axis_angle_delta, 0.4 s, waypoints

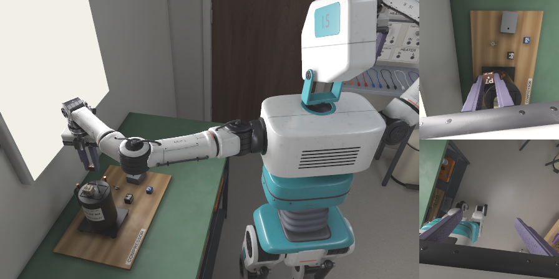R 305 -214 535, 0 0 -100, 0 -100 0, 128. L 199 747 226, 0 1 -100, -18 -98 -1, 25. Base. Camera -724 406 1090, 76 -8 -64, -10 -99 0

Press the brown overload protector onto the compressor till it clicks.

right position: 0.0 0.0 0.0
left position: -2.2 -0.3 2.3; rotation: -0.01 0.00 1.00 49.1; gripper: 1.5
base: 0.0 0.0 0.0
